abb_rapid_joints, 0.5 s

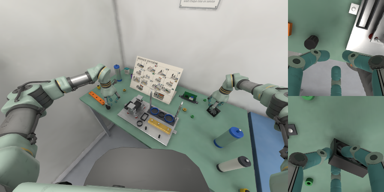R joints 85 46 -110 49 -101 83 -49, 582 -482 922, 0 0 -100, -90 -44 0, 19, tips 0 -16 146, 17 9 146, -15 8 147. L joints 78 42 -83 91 -134 108 -62, 539 250 979, 0 0 -100, 24 -97 0, 26, tips 0 21 146, 18 -11 146, -18 -10 147. Torso joints 457. Base. Camera 108 4 1494, 70 4 -72, 5 -100 0
T_ROB_R: MoveAbsJ [85.1,45.9,-109.6,48.8,-100.8,83.4,-48.9], vmax, fine, tool0;
T_ROB_R: g_MoveTo 18.5;
T_ROB_R: Set_thumb [0.0,-15.8,146.4];
T_ROB_R: Set_index [17.0,9.2,146.5];
T_ROB_R: Set_middle [-14.6,8.1,146.9];
T_ROB_L: MoveAbsJ [78.3,42.1,-83.0,91.1,-133.6,107.9,-62.2], vmax, fine, tool0;
T_ROB_L: g_MoveTo 25.7;
T_ROB_L: Set_thumb [0.0,20.9,146.2];
T_ROB_L: Set_index [18.1,-10.5,146.1];
T_ROB_L: Set_middle [-18.1,-10.2,146.5];
Set_torso [456.5];
Set_base [0.0,0.0,0.0];

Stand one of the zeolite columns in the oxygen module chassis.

T_ROB_R: MoveAbsJ [92.1,48.7,-111.8,65.0,-104.9,85.5,-53.3], vmax, fine, tool0;
T_ROB_R: g_MoveTo 1.2;
T_ROB_R: Set_thumb [0.0,3.7,135.3];
T_ROB_R: Set_index [-9.1,-4.3,129.6];
T_ROB_R: Set_middle [11.4,-6.9,127.8];
T_ROB_L: MoveAbsJ [78.3,42.1,-82.9,91.1,-133.6,107.9,-62.2], vmax, fine, tool0;
T_ROB_L: g_MoveTo 25.9;
T_ROB_L: Set_thumb [0.0,21.0,146.2];
T_ROB_L: Set_index [18.2,-10.6,146.1];
T_ROB_L: Set_middle [-17.8,-10.2,146.7];
Set_base [-0.1,-0.1,0.0];
